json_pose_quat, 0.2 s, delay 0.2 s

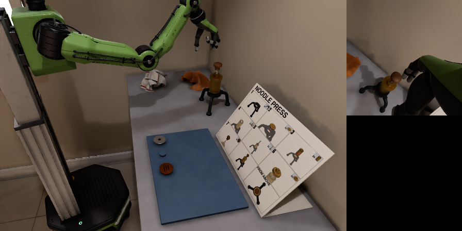R 684 -227 345, -6 -1 -100, 99 -16 -6, 65, tips 15 7 124, 24 86 126, 6 87 126, -10 40 66. Base. Camera 51 -1072 701, 39 71 -58, 88 -48 0
{"arm": {"position": [0.684, -0.227, 0.345], "rotation": [0.018, -0.760, -0.649, 0.027], "gripper": 0.065, "thumb": [0.015, 0.007, 0.124], "index": [0.024, 0.086, 0.126], "middle": [0.006, 0.087, 0.126], "ring": [-0.010, 0.040, 0.066]}, "base": [0.000, 0.000, 0.000]}

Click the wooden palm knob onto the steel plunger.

{"arm": {"position": [0.682, -0.226, 0.344], "rotation": [0.021, -0.760, -0.649, 0.030], "index": [0.024, 0.087, 0.126]}}
